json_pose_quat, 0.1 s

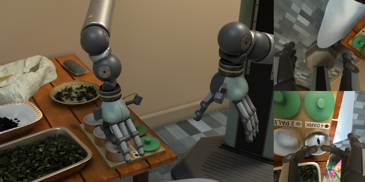R 570 -215 50, 5 14 -99, 34 93 15, 7, tips 0 -13 128, 23 82 143, 0 11 130, -23 82 143. L 474 58 163, 0 0 -100, 0 -100 0, 126, tips 0 76 145, 23 -74 147, 0 -74 147, -23 -74 147. Base. Camera 1357 343 724, -75 -47 -46, -53 85 0
{"right": {"position": [0.570, -0.215, 0.050], "rotation": [0.011, 0.174, 0.982, 0.075], "gripper": 0.007, "thumb": [0.000, -0.013, 0.128], "index": [0.023, 0.082, 0.143], "middle": [0.000, 0.011, 0.130], "ring": [-0.023, 0.082, 0.143]}, "left": {"position": [0.474, 0.058, 0.163], "rotation": [0.001, -1.000, 0.000, 0.001], "gripper": 0.126, "thumb": [0.000, 0.076, 0.145], "index": [0.023, -0.074, 0.147], "middle": [0.000, -0.074, 0.147], "ring": [-0.023, -0.074, 0.147]}, "base": [0.000, 0.000, 0.000]}

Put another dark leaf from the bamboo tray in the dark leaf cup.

{"right": {"position": [0.561, -0.228, 0.053], "rotation": [0.011, 0.183, 0.980, 0.075], "gripper": 0.015, "thumb": [0.000, -0.018, 0.128], "index": [0.023, 0.093, 0.137], "middle": [0.000, 0.016, 0.130], "ring": [-0.023, 0.093, 0.137]}, "left": {"position": [0.474, 0.059, 0.163], "rotation": [0.001, -1.000, 0.000, 0.000]}}
